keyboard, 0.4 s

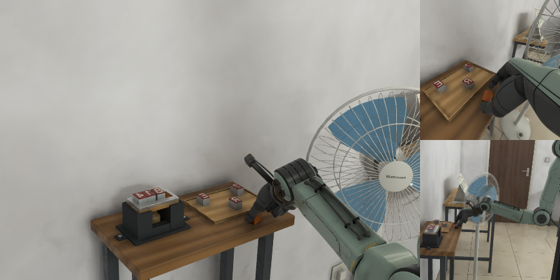R 135 534 1040, -46 81 36, 58 -4 81, 25, tips 20 26 149, 19 87 150, 8 52 89, -14 48 79. Camera 563, 1 32 95, 100 -3 0

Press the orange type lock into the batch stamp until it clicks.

> a1 f4
